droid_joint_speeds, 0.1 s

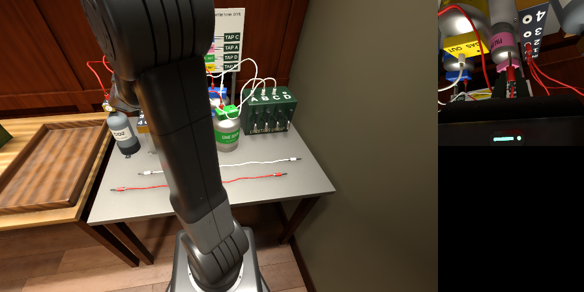R joints -37 19 101 -50 30 78, 567 221 320, 70 5 -71, 3 99 10, 14. Torso joints 403. Base. Head -2 45. Camera -88 -3 697, 71 -3 -71, -4 -100 0

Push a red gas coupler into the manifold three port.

[0.11, 0.36, 0.16, -2.12, -0.33, 1.66, 1.00, 0.000, 0.000, 0.000, 0.00, 0.00, 0.00]
